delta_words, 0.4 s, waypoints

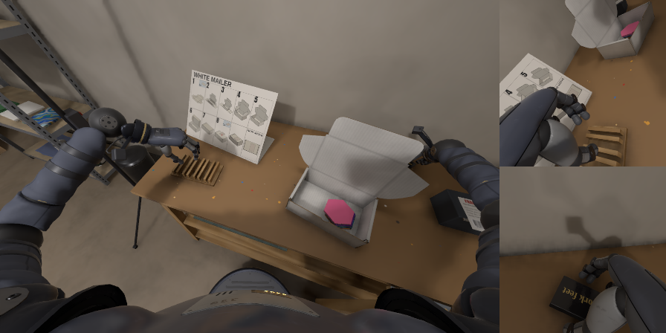R 697 569 480, -10 97 24, 87 -3 50, 70, tips 15 4 124, 24 89 125, 6 89 125, -10 40 66, -22 39 59. L -211 428 372, 20 98 6, -93 21 -31, 37, tips 15 -21 125, 24 -73 125, 6 -73 125, -10 -40 66, -22 -39 59. Base. Head 1 52. Camera 585, 0 79 62, 100 0 0

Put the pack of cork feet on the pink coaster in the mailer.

R right 2 open 1t500500500i500500500m500501500r500500500l500500500 L right 0 close 1t500500500i500500500m500499501r500500500l500500499 B500500500
